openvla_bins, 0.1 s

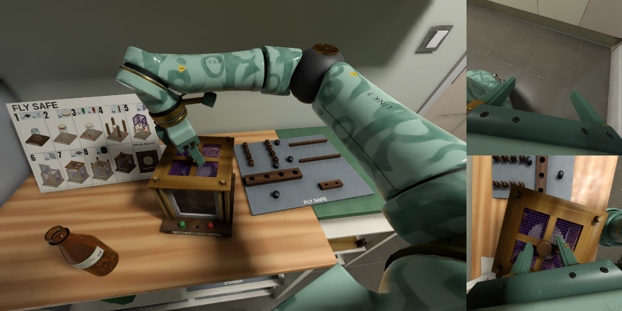R -95 -5 455, 23 61 76, 45 62 -64, 46. L -223 903 339, 32 95 4, -93 33 -15, 110. Base. Head -27 44. Camera 1351, 0 -72 -70

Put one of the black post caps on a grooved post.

128 128 128 128 128 128 106 128 128 128 128 128 128 255 128 128 128 128 128
